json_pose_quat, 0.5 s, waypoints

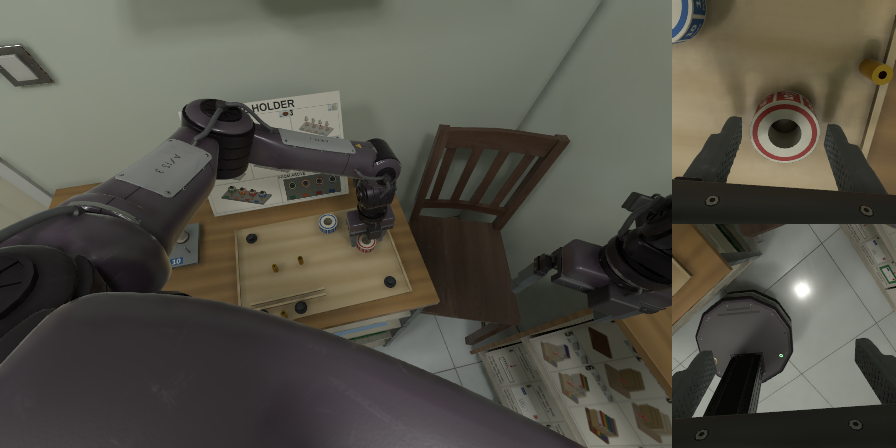R 372 -243 293, 0 0 -100, 0 -100 0, 110. L 500 90 41, -1 0 -100, 57 -82 0, 65. Base. Head 22 58. Camera 120 25 726, 49 20 -85, 38 -93 0
{"right": {"position": [0.372, -0.243, 0.293], "rotation": [0.000, -1.000, 0.000, 0.001], "gripper": 0.110}, "left": {"position": [0.500, 0.090, 0.041], "rotation": [0.000, -0.954, -0.301, 0.003], "gripper": 0.065}, "base": [0.000, 0.000, 0.000], "head": [0.385, 1.012]}

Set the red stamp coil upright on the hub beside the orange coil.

{"right": {"rotation": [0.000, -1.000, 0.001, 0.001]}, "left": {"position": [0.500, 0.090, 0.028], "rotation": [0.000, -0.953, -0.302, 0.002]}}
